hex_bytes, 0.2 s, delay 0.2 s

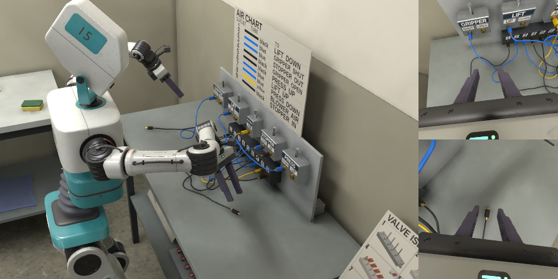R 99 1076 1370, 40 86 -31, -62 0 -79, 46. L -128 893 1845, 53 82 23, 38 1 -92, 46. Base. Camera 2010, 0 52 85, 100 -1 0

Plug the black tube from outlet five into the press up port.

7EE7F981E7EE7FD800A32800800800800800800A31800800800
